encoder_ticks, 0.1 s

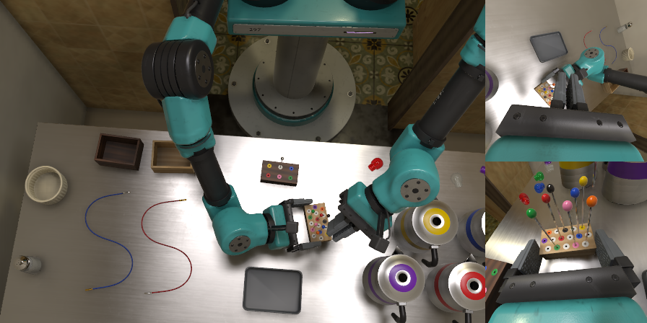R joints 5 64 87 -126 -64 -145, 691 -21 33, -18 92 -34, 98 19 0, 90. L joints -9 41 104 -105 -19 -93, 729 11 214, 43 -64 -64, -56 -74 37, 6. Camera 877 -163 1230, -27 -2 -96, -4 100 -1
2109,2778,3036,616,1318,401,90,1947,2509,3230,853,1833,994,6

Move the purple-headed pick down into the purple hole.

2109,2778,3036,616,1318,401,82,1935,2484,3261,872,1838,984,5
